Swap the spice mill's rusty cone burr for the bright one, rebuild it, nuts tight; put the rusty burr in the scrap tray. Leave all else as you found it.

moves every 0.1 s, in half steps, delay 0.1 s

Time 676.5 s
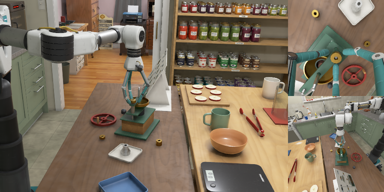C522 R489631569500600500407500537037t500475699i522512699m478512699e427557500

R498498500500648500500
R498496500500648500500
R498498502500648500500
R497498503500648500500
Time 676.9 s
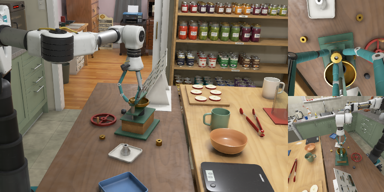C522 R489632568500600500468500595037t500475699i522512699m478512699e427557500

R497498503500648500500e500502500
R497496503500648500500
R498496500500648500500
R498496502500648500500
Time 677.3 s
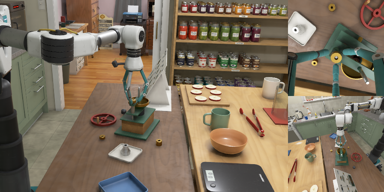C522 R489631569500600500551500586037t500475699i522512699m478512699e427558500

R498498502500648500500
R497498503500648500500e498508498
R497498503500648500500
R497496503500648500500
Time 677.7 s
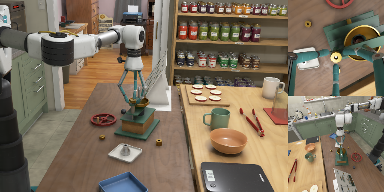C522 R489631569500600500600500506037t500475699i522512699m478512699e427560500

R497498503500648500500e500508502
R497498503500648500500
R498498502500648498500t500504500i496498500m504498500
R496498501500648498500e497508497
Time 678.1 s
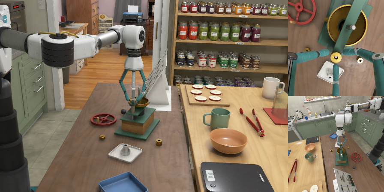C522 R489632569500600500569500428033t500477699i520511699m480511699e427561501

R496498501500648500500t500504500m504498500
R496496501500648500500t500504500i496498500m504498500
R498498502500622500500t500504500
R498498502t500503499i496497499m504498499
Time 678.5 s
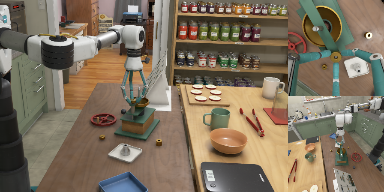C522 R489631569500600500504500400025t500481699i516510699m484509699e427563501

R498498502500504500500t500509497i489494496m511493496e500494498
R498498502500436500500t500514495i482490493m518487492
R498496502500388500500t500515495i481490493m518487492
R497496503500362500500i484489493
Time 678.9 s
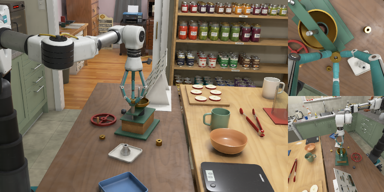C522 R489632569500600500523500403021t500482698i513510698m485508699e427562501

R497496503500354500500m519489492e500490498
R497496503500352500500t500512496i488489494m517490493
R496496501500352500500t500514495i485488493m519489492
R496496501500352500500
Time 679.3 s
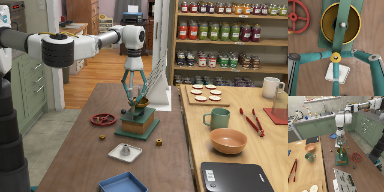C522 R489632569500600500588500453021t500483698i514509698m486509698e427561501

R496496501500352500500e499490496
R496496501500352500500t500513496i485487494
R496496501500352500500
R496496501500352500500
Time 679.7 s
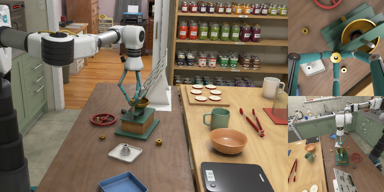C522 R489632569500600500593500537021t500483698i514509699m486509698e427559500

R496496501500352500500e500492498
R496496501500352500500
R496496501498352500500
R496496501498352500500i485487493m518487493e500492500
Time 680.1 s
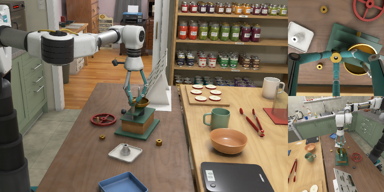C522 R489632569500600500532500595021t500483698i514509699m486509698e427558500

R496496501500352500500
R498496500500352500500
R498496500500352500500e500494500
R498496500500352498500
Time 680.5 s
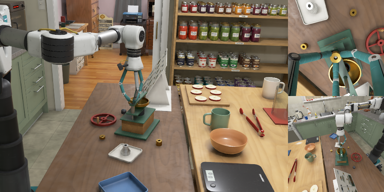C522 R489632569500600500449500586021t500483698i513509698m485508699e427557500

R498496500500352498500
R498496500500352500500e500494500
R498496500498352500500
R498496500498352500500i486486494m519488492
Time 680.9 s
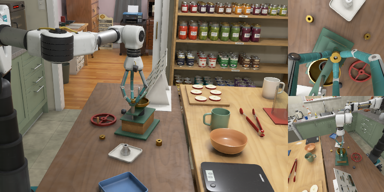C522 R489631569500600500401500517021t500483698i513509698m485508699e427556500

R498496500500352498500e502494502
R498496500500352500500
R498496502500376500500t500507498i493493497m509494497
R498496502500420500500t500501500i500501500m500501500
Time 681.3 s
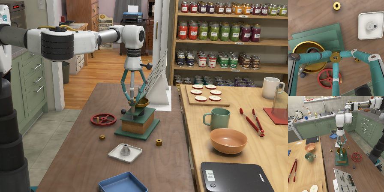C522 R489631568500600500421500438021t500482698i513509698m485508699e427555500

R498496502500462500500t500499500i501501500m499501500
Rt500499500i502501500m499501500
R497498503500496500500t500498500i502500500m499501500
Rt500498500i503501500m499501500
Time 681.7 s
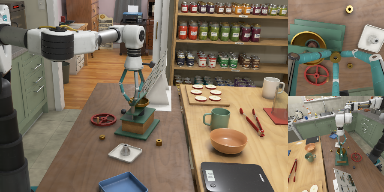C522 R489631568500600500433500426027t500480699i516511699m483510699e427555500

R497498503t500497500i503501500m498502500
Rt500497500i504502500m496502500
Rt500497500i504501500m497502500
Rm498501500
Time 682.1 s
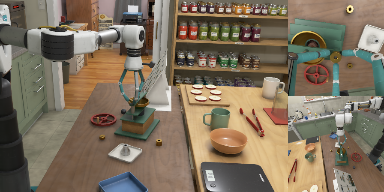C522 R489631569500600500433500426035t500476699i520512699m479512699e427555500

Rm499501500
R497498503t500499501i501500501
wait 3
R497498503500548498500
R497498503500596498500e500500498
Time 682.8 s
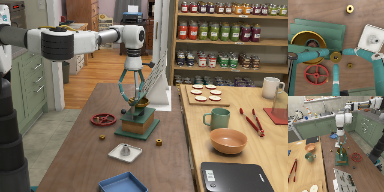C522 R489631569500600500429500430038t500474700i522513700m478513699e427556500

R498498502500634500500
R498496502500644500500
R498498502500648500500
R497498503500648500500e497504497
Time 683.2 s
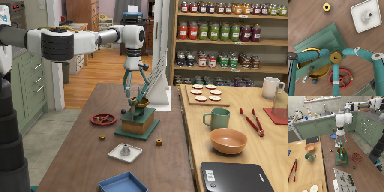C522 R489631569500600500400500502038t500474700i522513700m478513699e427556500

R496498501500650500500
R496496501500650500500
R498498500500650500500
R498498502500648500500e500504500
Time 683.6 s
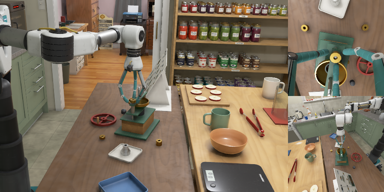C522 R488631569500600500437500578038t500474700i522513700m478513699e427557500

R498498502500648500500
R497496503500648500500
R497496503500650500500
R498498502500650500500e500506502
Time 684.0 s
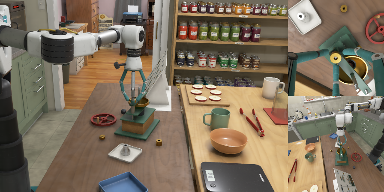C522 R488631569500600500519500598038t500474700i522513700m478513699e427558500

R498498502500650500500
R497498503500648500500
R496498501500648500500e500506500
R496498501500648500500
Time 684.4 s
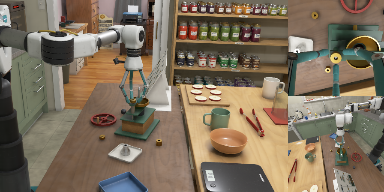C522 R488631569500600500587500549038t500474700i522513700m478513699e427559500

R498496500500650500500
R498496502500650500500e498508498
R497498503500650500500
R497498503500648500500t500503500i497498500m502499500
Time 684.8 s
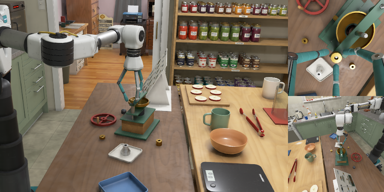C522 R488631569500600500593500464038t500474700i522513700m478513699e427560500

R497498503500648500500t500506500i495497500m504498500e500508502
R498498502500648498500i495497500m504498500
R498496502500650498500t500505500i495498500m504498500
R497498503500640500500m504498500e500508502
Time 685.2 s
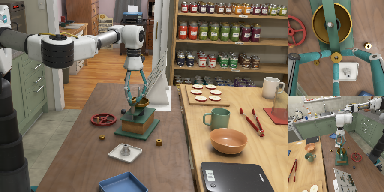C522 R489631569500600500533500406027t500481700i517509700m483510699e427562500

R496498501500598500500t500505498i493496497m505497498
R496498501500542500500t500511496i485492494m512492495
R496498501500468500500
R497496503500410500500i485493495
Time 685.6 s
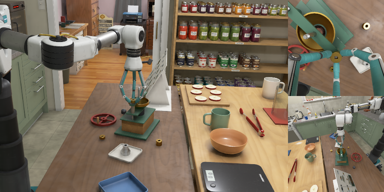C522 R489632569500600500505500400022t500483699i516509699m485509698e427562500

R497496503498372500500t500510497i486492495
R497496503498358500500t500512496i484490494m513492495e502486502
R497496503500354500500t500513496i483488493m515491495
R496496501500352500500t500515495i481486492m518490493
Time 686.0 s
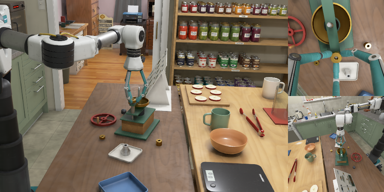C522 R489632569500600499569500427022t500484699i515509699m485509698e427561501

R496496501500352500500
R496496501500352500500m517489493e500494498
R497496503500352500500
R497496503500352500500
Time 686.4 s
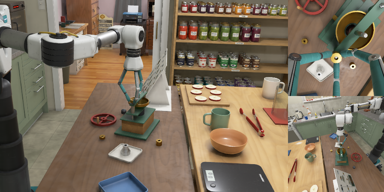C522 R489631569500600500600500505021t500484698i515509699m486509698e427560500

R497496503500352500500e502492502
R497496503498352500500
R497496503498352500500
R497496503500352500500i482485492m518489493e502490502
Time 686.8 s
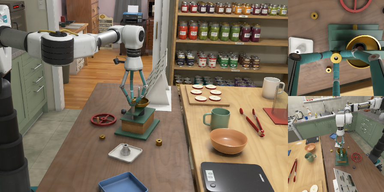C522 R489631569500600500561500579021t500484698i515509699m485509698e427559500

R497496503500352500500
R496496501500352500500
R497496503500350500500
R497496503498350500500e500492500
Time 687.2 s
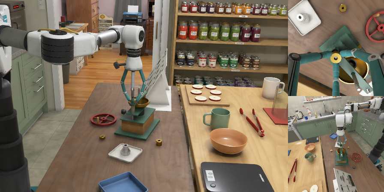C522 R489631569500600500479500598021t500483699i515508699m485509698e427558500

R497496503498352500500
R497496503500352500500
R497496503500352500500
R496496501500352500500i483485492m518491493e500494498
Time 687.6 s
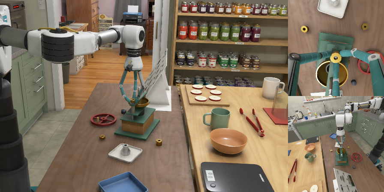C522 R489631569500600500412500547021t500483699i515508699m486509698e427557500

R496496501500352500500
R496496501500352500500
R497496503500352500500e500496500
R496496501500360500500t500511496i486490494m512492495
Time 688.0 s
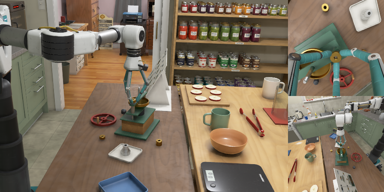C522 R488631569500600500411500454021t500483699i516507699m487509698e427556500

R497496503500398500500t500504499i495497499m504497499
R497496503500442498500t500499500i500501500m499500500
Rt500499500i501501500m499501500
R497496503500492500500t500499500i501500500m499501500
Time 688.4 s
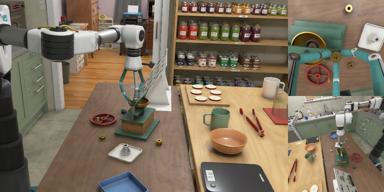C522 R488631569500600500432500426025t500481699i518509700m485509699e427555500

Rt500498500i502500500m498501500
Rt500495500i505502499m496502500
Rt500495500i505503499m495502500
Ri503503500m496502501
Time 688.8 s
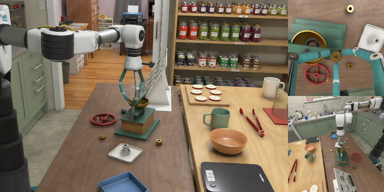C522 R488631569500600500433500426034t500476699i522511699m481511699e427555500

R498498500500524498500i500502501
R498498500500568498500
R498498500500608500500i499500500m499500500e500504500
R497498503500630500500
